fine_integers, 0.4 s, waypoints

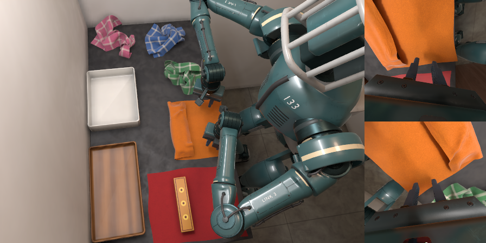R 275 -148 56, 2 0 -100, 90 -44 1, 33. L 278 36 57, 9 0 -100, -89 45 -8, 31. Camera 511 372 1063, -12 -40 -91, -99 15 6
27540,-14829,5555,26587,16594,233,3291,27777,3642,5707,-16098,26020,-715,3139

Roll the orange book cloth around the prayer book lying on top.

26261,-14624,5547,24899,19519,-461,2991,26410,3757,5730,-19086,24525,-484,3140
